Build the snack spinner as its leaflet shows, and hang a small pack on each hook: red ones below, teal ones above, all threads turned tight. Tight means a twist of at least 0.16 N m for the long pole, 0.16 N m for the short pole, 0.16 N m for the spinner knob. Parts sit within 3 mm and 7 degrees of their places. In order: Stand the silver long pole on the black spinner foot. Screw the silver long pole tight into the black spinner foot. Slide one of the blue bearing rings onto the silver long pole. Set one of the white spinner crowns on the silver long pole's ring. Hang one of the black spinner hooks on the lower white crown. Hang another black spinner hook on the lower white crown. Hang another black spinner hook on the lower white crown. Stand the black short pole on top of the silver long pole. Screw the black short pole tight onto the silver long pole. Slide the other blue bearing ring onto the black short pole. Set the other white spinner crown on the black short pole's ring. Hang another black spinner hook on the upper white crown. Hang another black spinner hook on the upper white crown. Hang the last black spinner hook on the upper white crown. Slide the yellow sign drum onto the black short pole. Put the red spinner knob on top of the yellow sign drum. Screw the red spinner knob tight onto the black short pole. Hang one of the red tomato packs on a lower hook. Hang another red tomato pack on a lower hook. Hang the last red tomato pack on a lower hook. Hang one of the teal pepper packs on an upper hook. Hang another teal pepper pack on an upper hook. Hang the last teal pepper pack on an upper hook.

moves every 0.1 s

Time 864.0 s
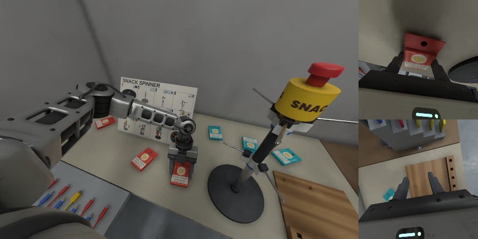C540 R630588280540591486466500406049e623520219 L498623307492591458598500480069e437543323 E520540

L506474507508512497500
L511461513515522494500
L516454516520529491500
L518453517521533488500e502461499
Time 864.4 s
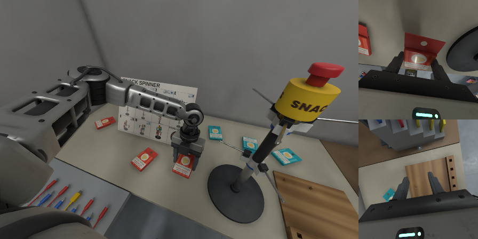C540 R630588280540591486466500406049e622520219 L503608312491598481587499451069e439532324 E520540

L518456516520534485500e493467497
L517462513518534482500
L516469511515534479500
L515476507512534478500
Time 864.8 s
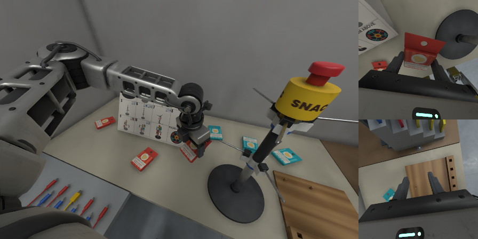C540 R630587280540591486466500406049e623520219 L510590318516598508550499413069e431521322 E520540

L513483504509534476500
L510490500506534475500
L507494498502532477500
L505496496499530479500
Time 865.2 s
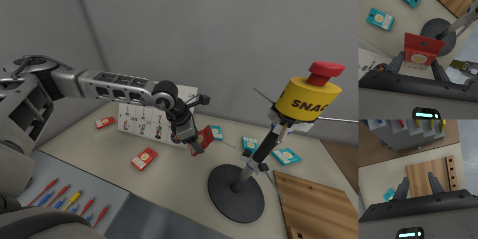C540 R630587280540591486466500406049e623520219 L515585318553585499500499400069e415529317 E520540

L505497494497528478500
L507497492495527476500e487543490
L509495490493525475500e495549491
L511494486491520475500e505541494
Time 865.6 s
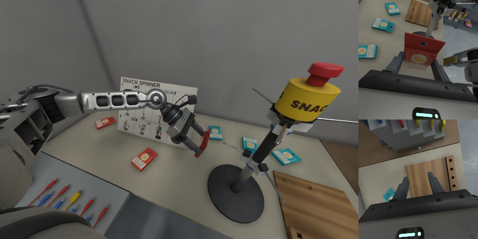C540 R630588280540591486466500406049e623520219 L518583315572561467460498408069e409546313 E520540

L512494486491515479500
L507496492494508488500
hold
hold
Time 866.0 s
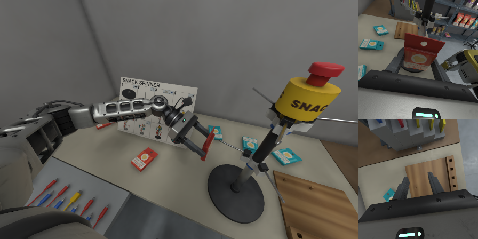C540 R630587280540591486466500406049e623520219 L521581311577542452448500415069e411554312 E520540

hold
L504501497
L507502495501500500500
L510502493
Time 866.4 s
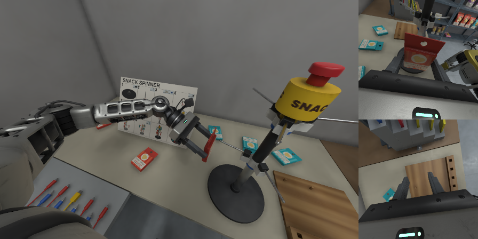C540 R630587280540591486466500406049e623520219 L523582310577542452448500415069e412554312 E520540

L512501491
L512501492
L512501493
L512501493501500500500
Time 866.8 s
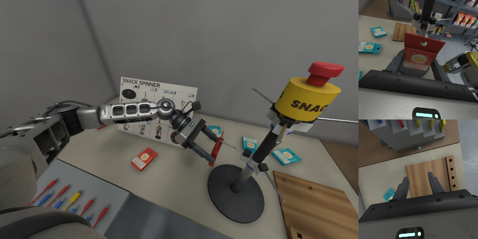C540 R630587280540591486466500406049e623520219 L528582306577542452447500415069e416555314 E520540

L512501493
L512502493
L510503494
L507503496
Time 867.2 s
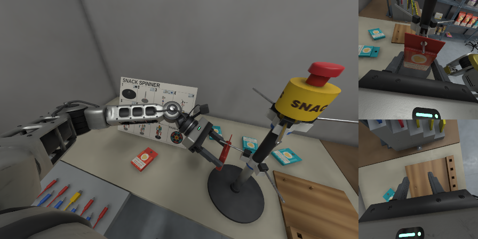C540 R630587280540591486466500406049e622520219 L533583303577543453447501415069e420556315 E520540

L503503499
L501502500
hold
hold
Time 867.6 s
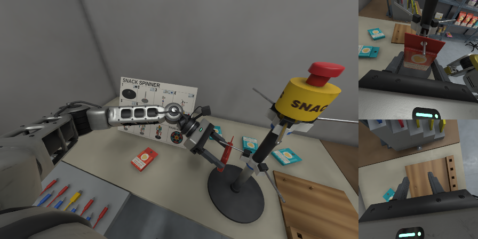C540 R630587280540591486466500406049e623520219 L534584303577543453447501415069e421556316 E520540

L500500500500500500517
hold
hold
hold
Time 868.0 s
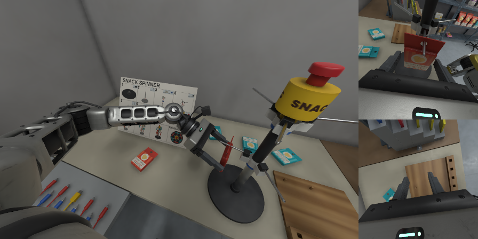C540 R630587280540591486466500406049e623520219 L534584303577543453447501415086e421557316 E520540

hold
hold
R497485504499489495460 L495497503
R493468508498476491460 L489494506
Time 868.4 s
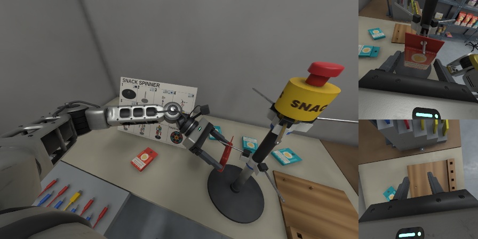C540 R629583281546588490478501402032e622520219 L532583304577543453447501415086e420556315 E520540

R485459508498466490460 L479488512
R478457507499459490484 L471485517500501501500
R469461504501456493500e500499470 L465484518502502504500
R462466500501455496500 L461486517504503507500
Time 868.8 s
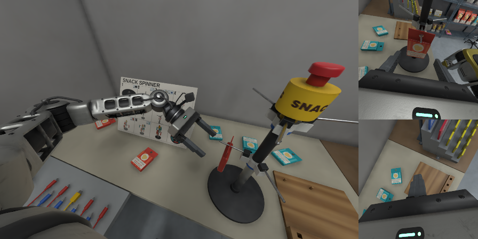C540 R618565284553582523540500408000e622518209 L519577311575547453446501416086e411552313 E520540

R457470498501454498500 L456489514509505513500
R454472497501454500500 L451493511513507520500e482468496
R453471496500454500500 L448496509517508525500e485467496
R452471495500454500500 L445497509521509527500e489470496
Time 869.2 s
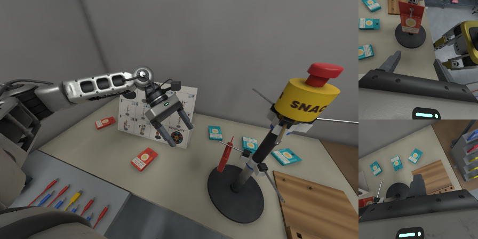C540 R598552282527581553590499456000e622524195 L497574316551576460437501422086e403540311 E520540

R451475494501453501500 L444497510522510527500
R451479493502453501500 L444496511523510526500
R451486494504454502500 L446495511523509525500
R451494494505454503500 L451495510522508523500
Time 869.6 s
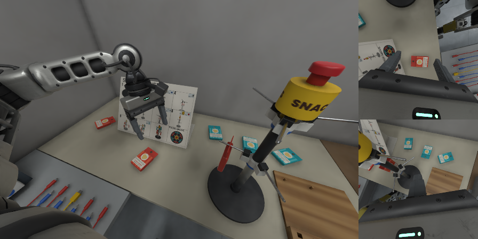C540 R576544279485578561597499526000e621529190 L473571321514598486427500432086e398530307 E520540

R451503494506455504500 L464496508517507517500
R452512494507455506500 L478498505511505510500
R452522494508455509500 L489499503505502505500
R453530494507456512500
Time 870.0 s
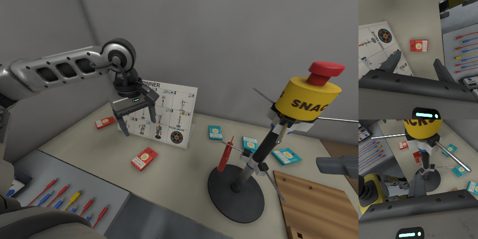C540 R554551276441568543558500582000e621530190 L464570322500600500423500436086e395528305 E520540

R456534494506458513500e505482529
R459536494504460514500
R466535493502463514500
R473533493500467513500
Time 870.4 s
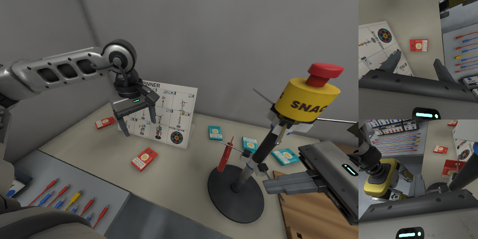C540 R538566272415552501502501600000e623523209 L464571322500600500423500436086e395528305 E520540

R492522495500478508500
R512510497500490504500
R524503497
R527501496500499500500
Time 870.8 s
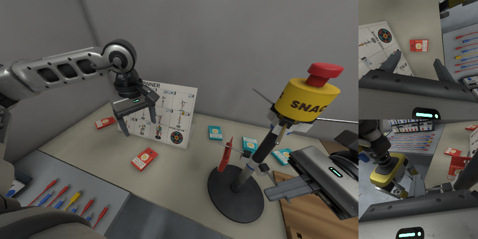C540 R543570271412547488487500599000e623525217 L464571322500600500423500436086e395528305 E520540

R528500499
R528500502
R527501505e500497495
R526501509e500498501
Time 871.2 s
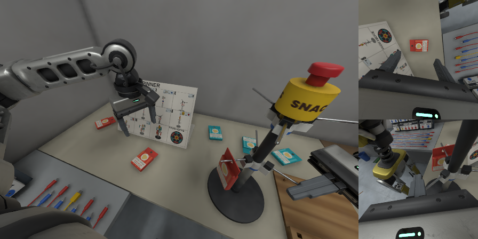C540 R556570272413547488486500599000e624526212 L464571322500600500423500436086e395528305 E520540

R524500514e500499507
R522500517e499496514
R519500520
R517500522
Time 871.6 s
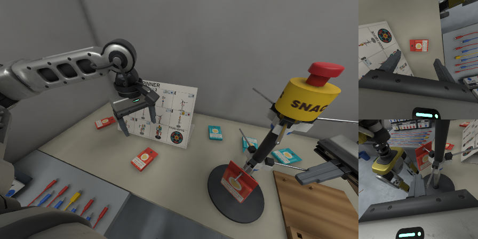C540 R565570280413547487486500599000e623524217 L464571322500600500423500436086e395528305 E520540

R514501524
R510501525
R506500527
R503500528
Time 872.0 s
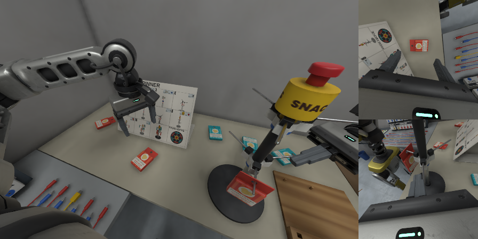C540 R569570292413547487486500599000e622524228 L464571322500600500423500436086e395528305 E520540

R500500527
R497500526e492499524
R497500516e494497516
R500500504
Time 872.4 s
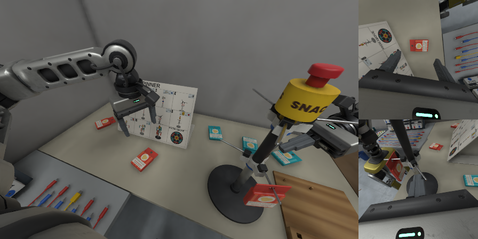C540 R569571300413547487486501599000e618524238 L464571322500600500423500436086e395528305 E520540

R501500498
R501500496
hold
hold
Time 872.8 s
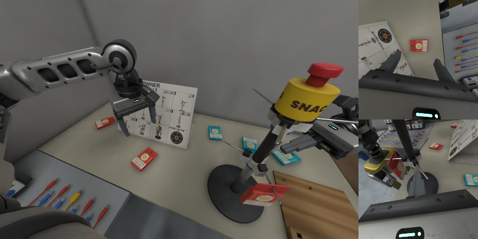C540 R569571299413547488486500599000e619524237 L464571322500600500423500436086e395528305 E520540

hold
hold
hold
hold
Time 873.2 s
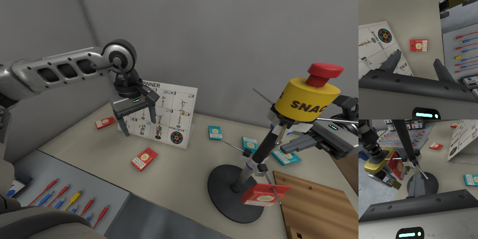C540 R569571299413547488486500599000e619524237 L464571322500600500423500436086e395528305 E520540

R506500501
R514501501500500499500
R527506496501500494500
R540511490502499489500
